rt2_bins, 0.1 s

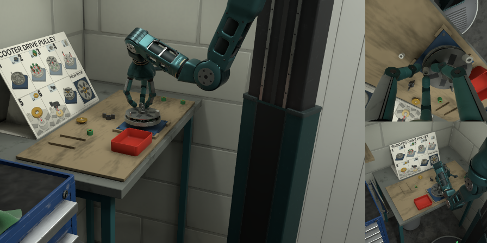R 153 -387 84, 0 0 -100, 77 63 0, 26, tips 0 -21 152, 18 10 152, -19 11 152. Base. Camera 1057 730 594, -66 -66 -37, -72 69 6

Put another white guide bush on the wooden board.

0 128 128 128 128 128 128 221 128 131 128 125 126 128 131 126 128 128 128 128
